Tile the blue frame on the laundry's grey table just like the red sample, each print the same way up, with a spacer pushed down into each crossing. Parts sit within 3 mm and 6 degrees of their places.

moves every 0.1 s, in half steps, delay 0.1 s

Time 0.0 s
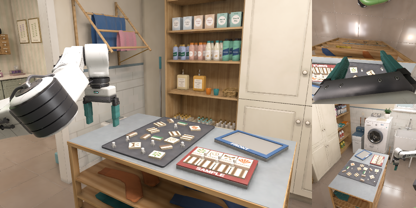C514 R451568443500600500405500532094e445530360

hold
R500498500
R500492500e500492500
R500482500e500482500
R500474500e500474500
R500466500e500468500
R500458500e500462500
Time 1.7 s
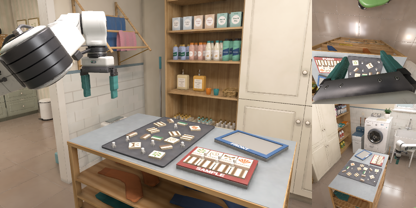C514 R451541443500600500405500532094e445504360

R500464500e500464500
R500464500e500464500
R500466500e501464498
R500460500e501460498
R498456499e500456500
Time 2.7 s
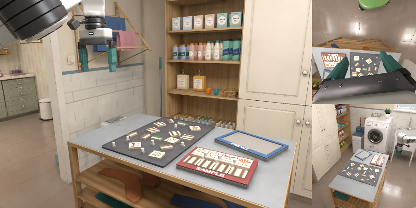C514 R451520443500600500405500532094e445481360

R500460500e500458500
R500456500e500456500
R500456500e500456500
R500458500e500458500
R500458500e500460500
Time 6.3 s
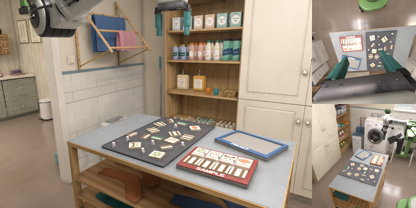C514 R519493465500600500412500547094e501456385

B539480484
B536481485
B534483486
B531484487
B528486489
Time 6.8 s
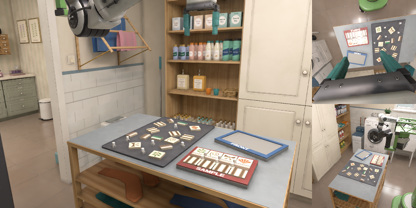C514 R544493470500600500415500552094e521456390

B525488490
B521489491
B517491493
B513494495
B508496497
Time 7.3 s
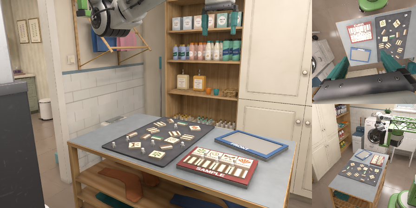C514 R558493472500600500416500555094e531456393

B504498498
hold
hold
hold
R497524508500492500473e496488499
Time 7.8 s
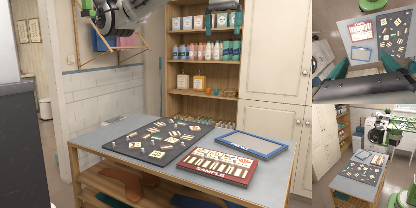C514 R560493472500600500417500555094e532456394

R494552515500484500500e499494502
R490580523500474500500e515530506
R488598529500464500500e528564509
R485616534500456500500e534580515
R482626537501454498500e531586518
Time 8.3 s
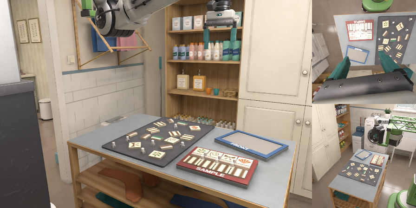C514 R558512478499600500406500535077e537465396

R483630540501452498500e529588522
R482628544501450498500
R480626547500450500500
R479626552500452500500
R477622558501452498500e520594553
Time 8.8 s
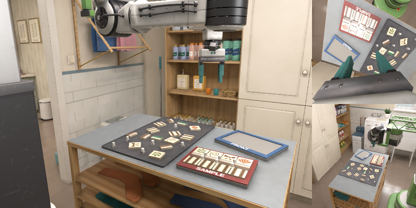C514 R553546489499600500400499491067e544489405

R474620561501452498500
R471616568501452498500
R469612574501452498500
R467606580501452498500
R467602583500452500500
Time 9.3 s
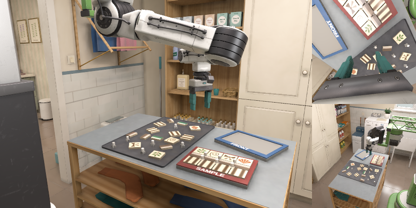C514 R546577507499600500414500449067e549508424

R467600583500452500500
R470598580501454498500
R474588568501460498500
R479576554501466498500
R489564534501476498500e492522547
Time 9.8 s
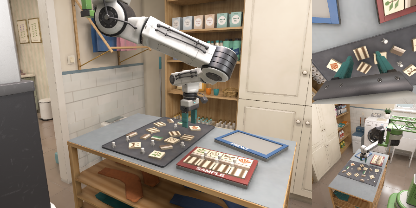C514 R538602527499600499441499419067e550520447

R495550516501488498500e494516525
R499528504
hold
R502500501500500500500
hold
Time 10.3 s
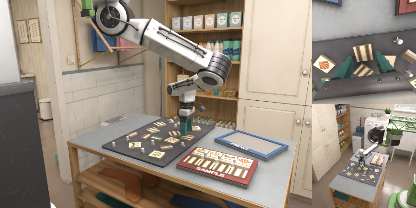C514 R536611530500600500448500414067e549523451

hold
R501498498
hold
hold
hold
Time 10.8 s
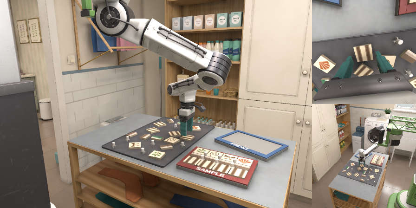C514 R536611530500600500449500414067e549522451

R501514498
R502528497
R502528497
R501520498
hold
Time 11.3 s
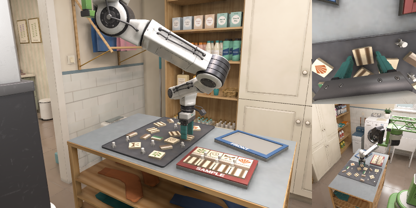C514 R537617530500600500448500414067e548525452

R500504500
hold
R500500500503500500483
R500498500
R500498500500500500500
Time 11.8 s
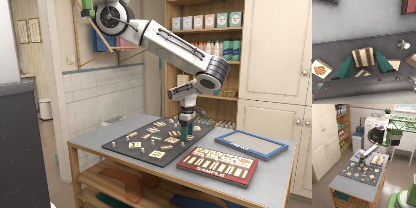C514 R537617530500600501448501414067e547526451

hold
hold
hold
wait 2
R500480500
R503460500500498500500
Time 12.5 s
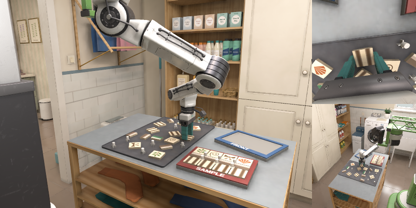C514 R537616530500600500449500414055e548525451

R516450495500484500500
R534454491500466500500
R567468488500448500500
R593484483499434502500
R610494477499426502500
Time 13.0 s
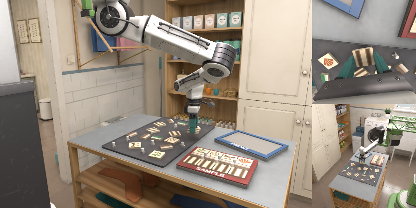C514 R550607527500600500482500402055e554512449

R614498475500424500500
R612498477501426498500
R607498478501428498500
R594502481500436500500
R579506485498446499500e503488520
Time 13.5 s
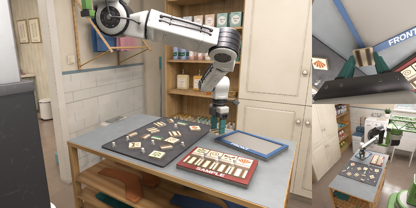C514 R579607521499600500545501411055e557502451

R553516490498464499500e500500523
R532522494501480498500
R515516496501492498500
hold
hold
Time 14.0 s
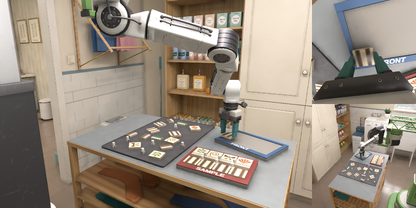C514 R587610519500600500561500420055e556504454

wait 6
R501500498
R503504500
R503508500
R503508500
R501508498
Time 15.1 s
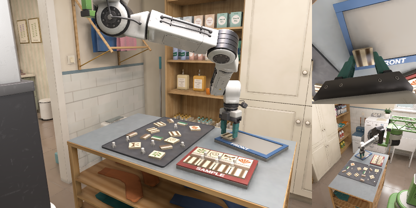C514 R587612519500600500560500420055e556505455

R498508499
R497510500
R497508500
R497506500500500500510
R498502499500500500506
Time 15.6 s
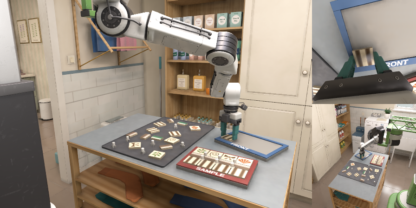C514 R587614519500600500560500420055e556506455

R500500500
hold
R500498500
hold
hold
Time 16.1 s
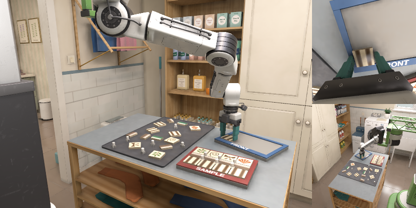C514 R587614519500600500561500420061e556506455

hold
R500498500
R500488500
R496476502500500500506
R477468508500506500500
R452468517500510500500
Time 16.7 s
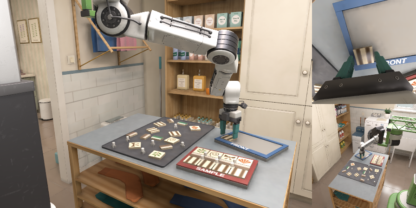C514 R585610520500600500559500419061e556504454

R424478528500516500500
R401490535500520500500e501498506
R383498542500524500500e498508516
R380498543500524500500e494520521
R379500544500524500500e491526528
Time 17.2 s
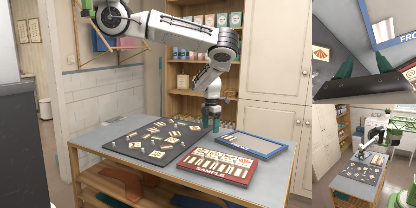C514 R559607530501600500544500410067e556504456

R379500544502524501500e489530534
R383502542500524503500
R391502538499522502500
R404502535500520500500
R418506529500516500500
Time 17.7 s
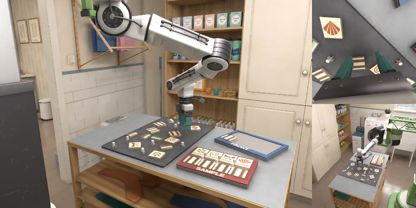C514 R530607541500600500524500403067e552513466

R446518519500512500500
R468524513
R486518505
hold
R498500499
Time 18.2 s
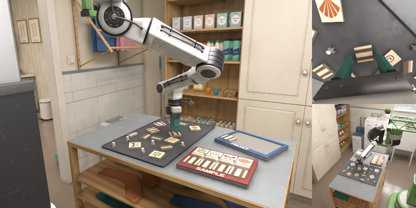C514 R522611544500600500519500402067e550519470

hold
hold
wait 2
R500516500500502500500
R501530498
R500530500
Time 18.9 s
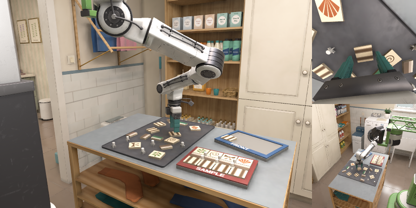C514 R522614544500600500518500402067e549521470

R502518501
R500510500
hold
hold
R500498500500500500483
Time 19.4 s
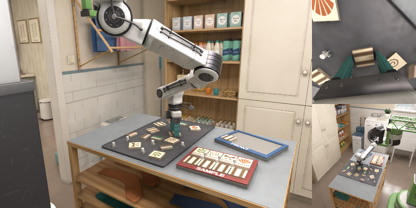C514 R522617544500600500518500402067e548522471

hold
hold
hold
hold
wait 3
R500480500
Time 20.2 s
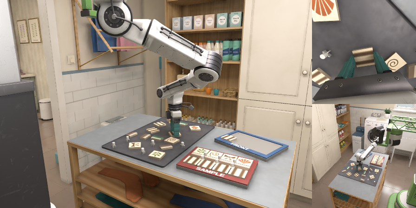C514 R522617544500600500518500402055e548522471

R502462497500502500500
R517450490500510500500
R538452483500522500500
R568468469500534500500e519476449
R594484455500540500500e517478435
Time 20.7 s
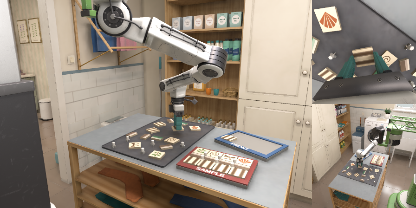C514 R530607540500600500503500400055e552516463

R610494447500546500500
R614498445500548500500
R618500443500548500500
R618498443500548500500
R617498445500548500500
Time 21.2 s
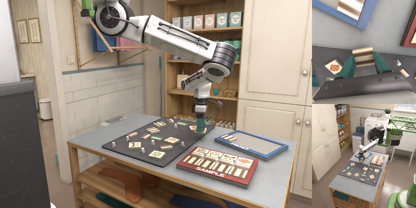C514 R560606525500600500461500408055e552514446

R614500445498548499500e500492470
R613500447500546497500e500492480
R609498449501544498500e499496484
R592502454500540500500e499500494
R576506462500532500500
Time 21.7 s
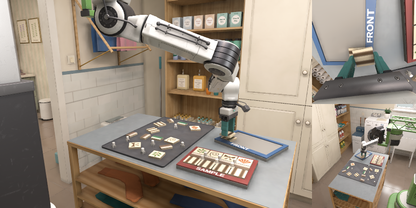C514 R588607511500600500427500431055e552513441

R554514475498522499500
R534522485500512497500
R514518495
hold
R498498499500500500500
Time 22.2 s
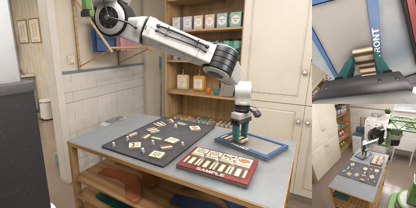C514 R596610508501600500420501440055e551516443

R498498499
hold
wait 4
R500502500
R500504500
R499508502
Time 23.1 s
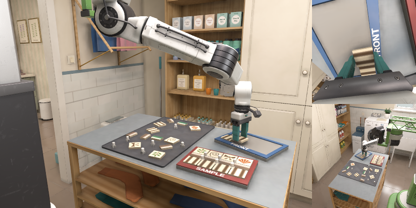C514 R596611507500600500420500440055e551516443

R497508500
R498508499
R501508498
R500508500
R497508500
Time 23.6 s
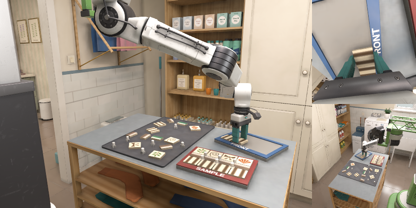C514 R596613507500600500420500440055e551517444

R498506499500500500510
R498502499500500500506
hold
hold
hold
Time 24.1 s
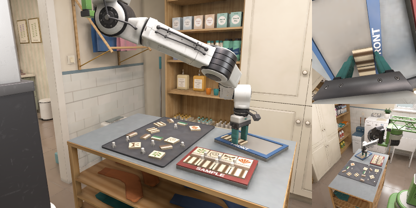C514 R596614507500600500420500440065e551518444

hold
hold
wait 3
R500488500
R497476500500500500506
R478468509
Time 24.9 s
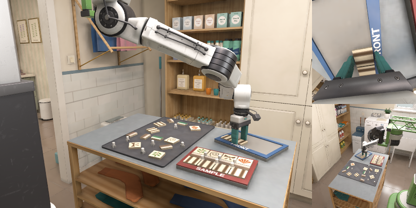C514 R596613507501600500420500440061e551517443

R452468524499502502500e504482485
R421478538e503490492
R398490549500502500500e498504499
R383498555502504501500e494518508
R381500558e493522520
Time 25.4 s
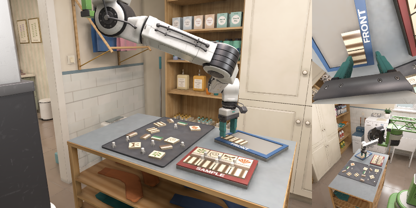C514 R578607516501600500419500441067e551516441

R381500558500502500500
R378500559500502500500
R379500557500504500500
R379500557e487530553
R379500557499502502500e485528559
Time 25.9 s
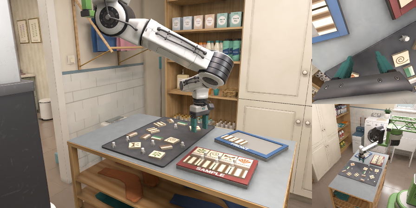C514 R546607532501600500417501444067e548524452

R378500559500502503500e481532566
R380500560502504501500e474534571
R381500558500504500500
R383500555
R387500553500502500500
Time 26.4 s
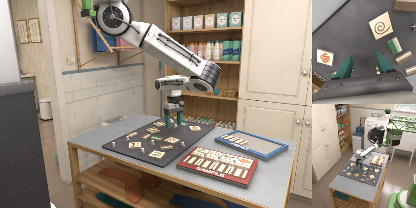C514 R514607548500600500416500446067e541533471

R402502547
R418506539502502501500e465518559
R442516527
R465524516500502500500
R485518506
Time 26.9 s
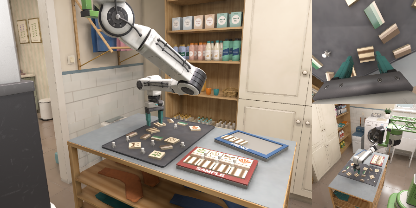C514 R493610558500600500415500447067e533538484

R496506502
hold
hold
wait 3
R500514500
R501528498
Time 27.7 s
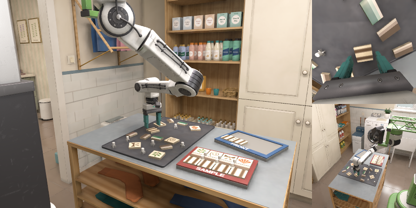C514 R492612559500600500415500448067e532539485

R501530498
R501520498
R500510500
hold
hold
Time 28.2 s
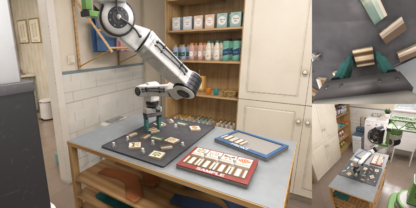C514 R492617559500600500415500448067e531541484

R500500500501500498483
hold
hold
hold
hold
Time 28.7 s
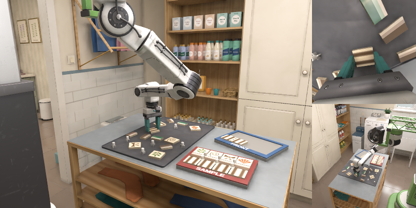C514 R492617559501600500415501448056e530541484

hold
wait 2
R501480498
R502460497
R517450490
R537452478499498502500
